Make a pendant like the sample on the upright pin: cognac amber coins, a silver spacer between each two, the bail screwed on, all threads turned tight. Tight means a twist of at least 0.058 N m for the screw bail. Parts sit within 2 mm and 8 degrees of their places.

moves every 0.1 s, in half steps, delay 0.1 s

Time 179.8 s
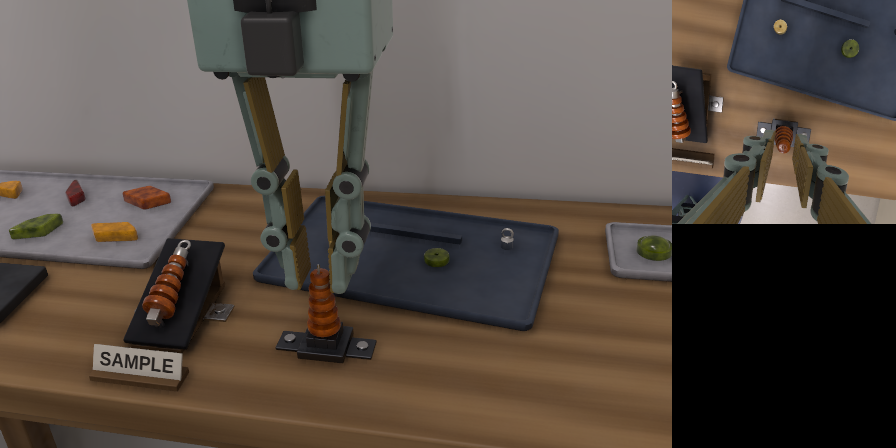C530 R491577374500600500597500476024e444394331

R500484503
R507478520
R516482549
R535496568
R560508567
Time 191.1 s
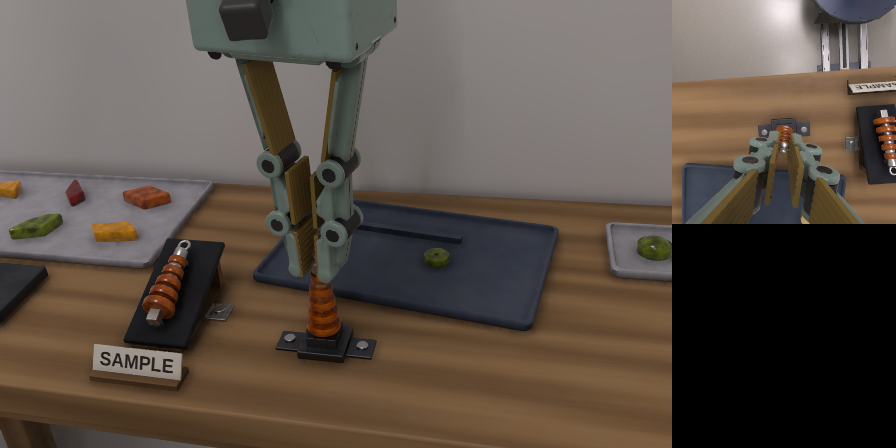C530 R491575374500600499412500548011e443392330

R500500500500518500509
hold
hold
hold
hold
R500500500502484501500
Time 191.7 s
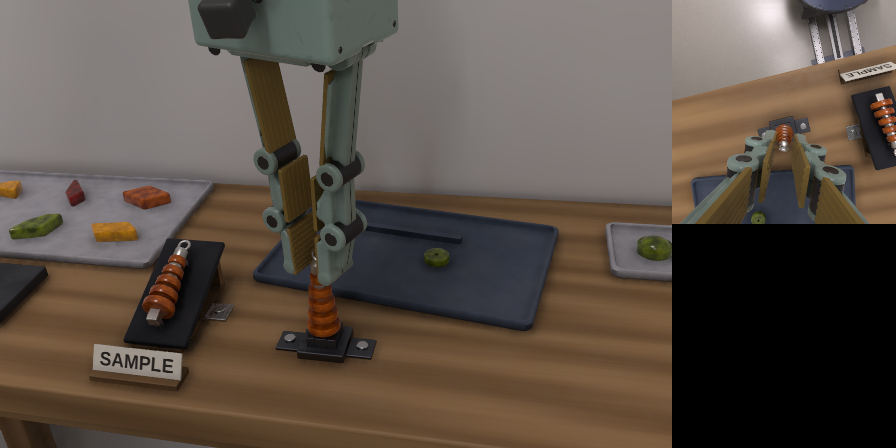C530 R491575374500600499418500558021e443392330

R501500498500466500500
R501500498500442500500
R500500500500426500500
R500500500500416500500
R500500500500414500500
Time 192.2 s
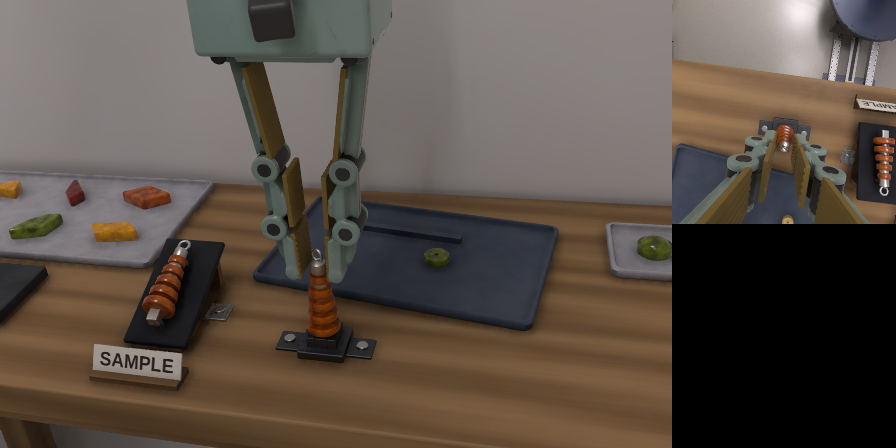C530 R491575374500600500401500517021e443392330

R500500500500416500500
R500500500500416500500
R500500500500416500500
R500500500500416500500
R500500500500416500500
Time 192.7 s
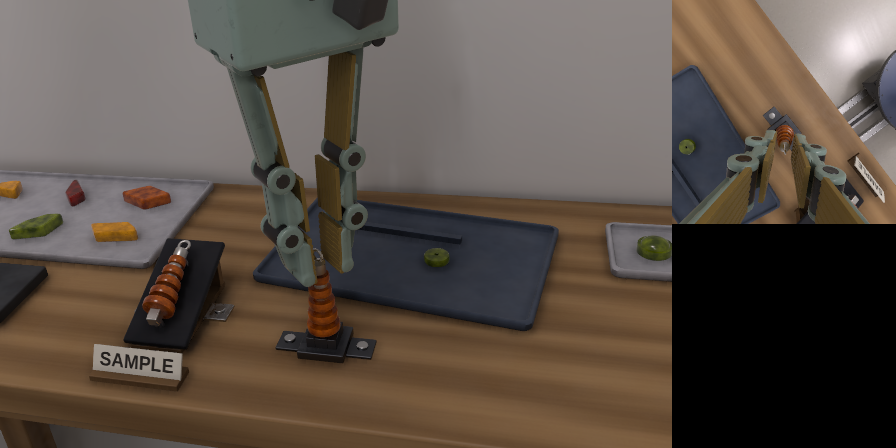C530 R491575374500600500417500444021e443392330

R498500499500414500500
R500500500500414500500
R500500500500414500500
R500500500500416500500
R500500500500416500500
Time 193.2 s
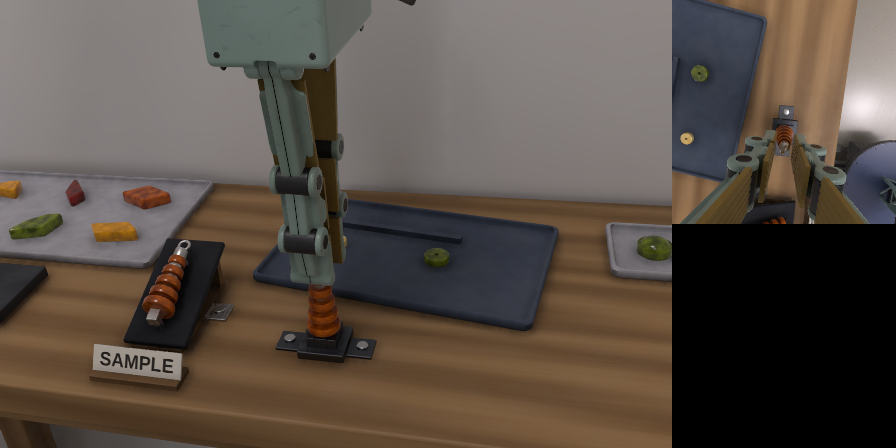C530 R491575374500600500480500402021e442392330

R500500500500416500500
R500500500500414500500
R500500500500414500500
R500500500500416500500
R500500500500416500500
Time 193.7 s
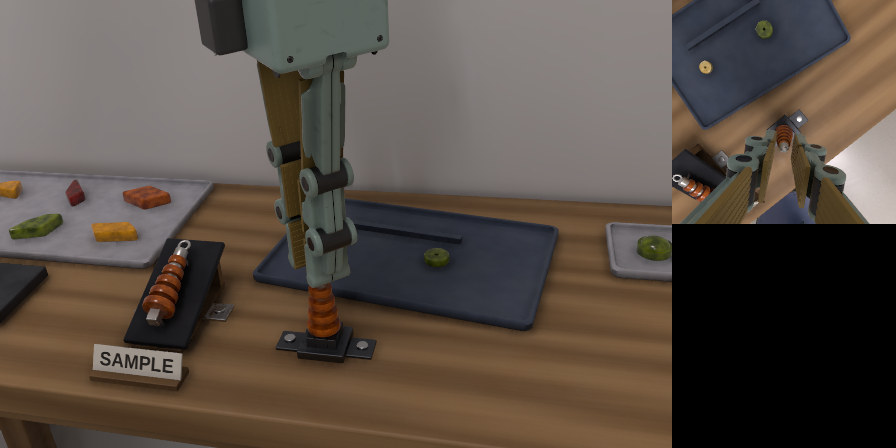C530 R491575374500600500554500416021e443392330

R500500500500416500500
R500500500500416500500
R500500500500416500500
R500500500498416499500
R500500500498414499500
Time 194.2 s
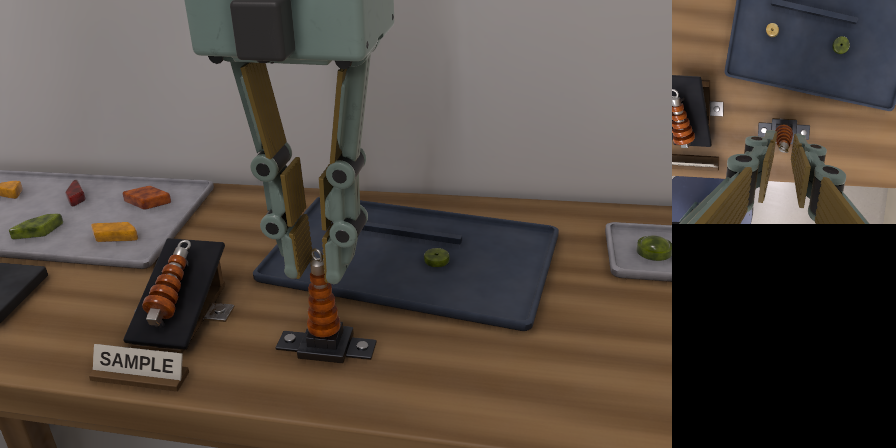C530 R491575374500600500597500476021e443392329

R500500500500414500500
R500500500500416500500
R500500500500416500500
R499500502500416500500
R500500500500414500500
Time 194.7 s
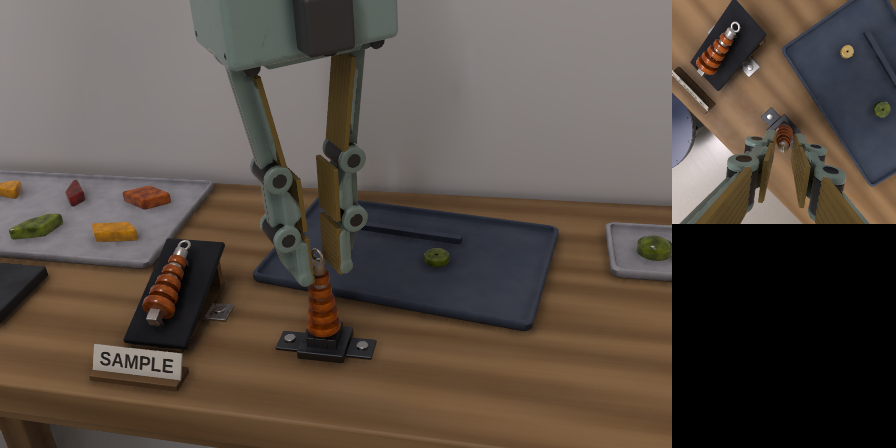C530 R491575374500600500586500550021e443392330

R500500500500416500500
R500500500500416500500
R501500498500416500500
R500500500500416500500
R500500500500416500500
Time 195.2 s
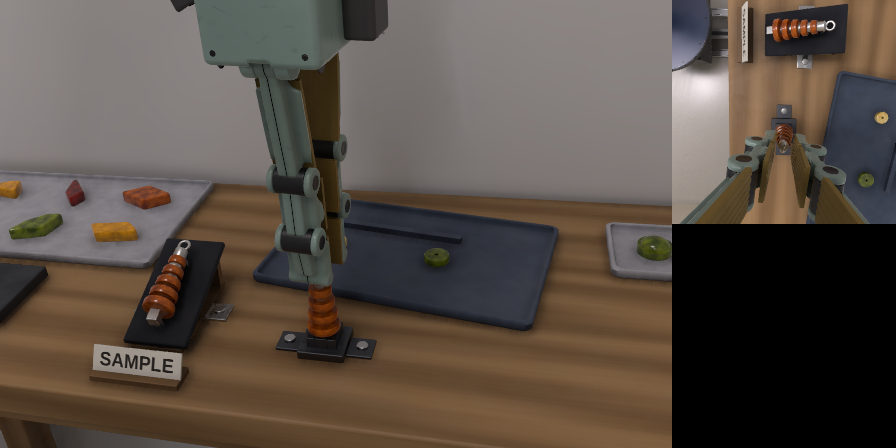C530 R491575374500600500527500596021e443392330

R500500500500416500500
R500500500500420500500
R500500500500430500500
R500500500500446500500
R500500500500464500487
